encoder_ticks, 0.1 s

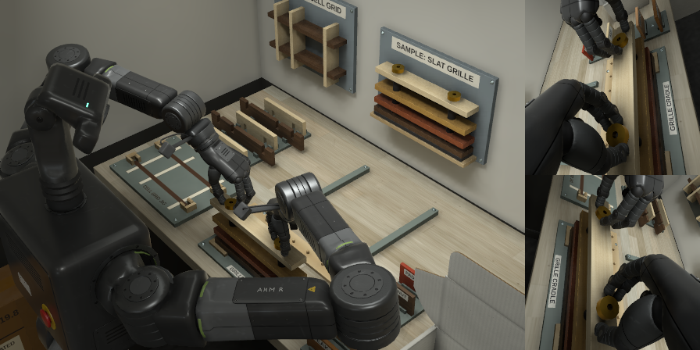R joints 103 50 -100 124 90 -49 9, 380 -82 999, 0 -1 -100, 42 91 -1, 35, tips 15 22 124, 24 72 125, 7 72 125, -10 41 64, -21 39 58. L joints 103 52 -100 124 90 -49 9, 378 90 1000, -1 1 -100, -43 90 1, 22, tips 16 -27 124, 24 -64 125, 6 -64 125, -10 -40 60, -21 -40 54. Torso joints 301. Base. Camera -300 -1000 2040, 46 65 -61, 79 -61 -6
3225,2623,907,3456,3069,1495,2155,35,15,22,124,24,72,125,7,72,125,-10,41,64,-21,39,58,3225,2638,908,3463,3071,1491,2151,22,16,-27,124,24,-64,125,6,-64,125,-10,-40,60,-21,-40,54,301,0,0,2048

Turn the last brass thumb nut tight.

3188,2604,945,3365,3287,1451,1768,35,15,22,124,23,72,125,7,72,125,-10,41,65,-21,39,58,3192,2617,939,3372,3291,1450,1759,7,16,-43,120,22,-56,123,6,-57,122,-10,-41,58,-21,-41,52,299,0,0,2048
